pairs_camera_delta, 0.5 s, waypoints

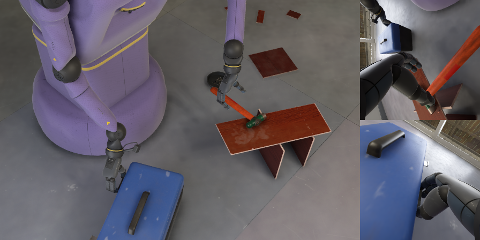R -216 235 1746, 25 68 69, -50 70 -51, 32, tips 14 16 105, 26 64 106, 7 64 106. L 210 -85 1848, 53 66 53, 74 -67 9, 75, tips 17 5 106, 26 -85 107, 7 -85 107. Camera 1622, 2 -64 -76

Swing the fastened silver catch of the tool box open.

R: position x=-4 y=+2 z=+6 rotation rx=+0.1 ry=+0.3 rz=+0.3 grip=-22 thumb thumb_x=+4 thumb_y=+25 thumb_z=-6 index index_x=+0 index_y=-20 index_z=-6 middle middle_x=+0 middle_y=-10 middle_z=-2 | L: position x=+0 y=+0 z=+1 rotation rx=-0.2 ry=-0.2 rz=-0.5 thumb thumb_x=+0 thumb_y=+0 thumb_z=+0 index index_x=+0 index_y=+1 index_z=+0 middle middle_x=+0 middle_y=-1 middle_z=+0
